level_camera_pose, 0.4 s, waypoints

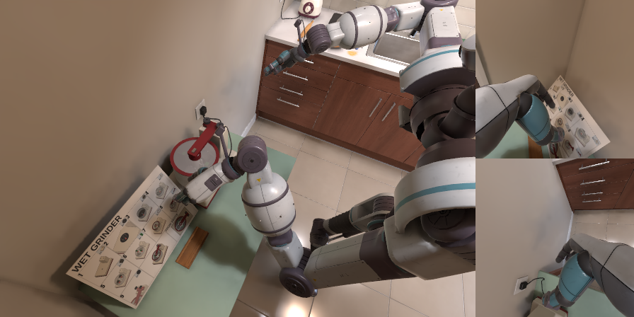R 170 667 985, -82 49 -28, 17 68 71, 54, tips 21 7 153, 21 109 155, 8 54 93. L -134 669 366, -56 77 32, 50 0 87, 32, tips 21 -22 153, 21 -94 155, 9 -54 92. Base. Camera 1030, 4 81 59, 100 -4 0
R542667496418549472517568571054t500500500i500500500m500500500 L466667342444577532550500587032t500500500i500500500m500500500 B500500500

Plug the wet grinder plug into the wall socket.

done
